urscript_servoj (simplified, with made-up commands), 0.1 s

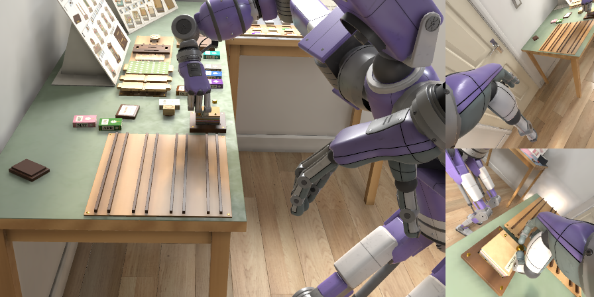R joints 83 107 -69 92 138 -80 -109, 296 -489 35, 0 0 -100, 9 100 0, 6, tips 16 32 106, 21 62 108, 7 44 70, -10 42 62. L joints 139 77 -58 97 116 -100 -15, 421 340 323, 0 -1 -100, -67 75 0, 96, tips 15 12 123, 21 -106 124, 4 -106 125, -13 -107 122. Torso joints 308. Base. Camera 759 738 676, -35 -80 -49, -93 38 4
right: servoj([1.4446, 1.8669, -1.2097, 1.6095, 2.4137, -1.3961, -1.9052])
right: rq_move(238)
right: set_thumb([0.016, 0.032, 0.106])
right: set_index([0.021, 0.062, 0.108])
right: set_middle([0.007, 0.044, 0.070])
right: set_ring([-0.010, 0.042, 0.062])
left: servoj([2.4228, 1.3473, -1.0107, 1.6978, 2.0218, -1.7456, -0.2645])
left: rq_move(0)
left: set_thumb([0.015, 0.012, 0.123])
left: set_index([0.021, -0.106, 0.124])
left: set_middle([0.004, -0.106, 0.125])
left: set_ring([-0.013, -0.107, 0.122])
set_torso([0.308])
set_base([0.000, 0.000, 0.0000])

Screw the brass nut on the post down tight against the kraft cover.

right: rq_move(247)
right: set_thumb([0.007, 0.034, 0.106])
right: set_index([0.029, 0.058, 0.108])
right: set_middle([0.007, 0.044, 0.069])
right: set_ring([-0.010, 0.042, 0.061])
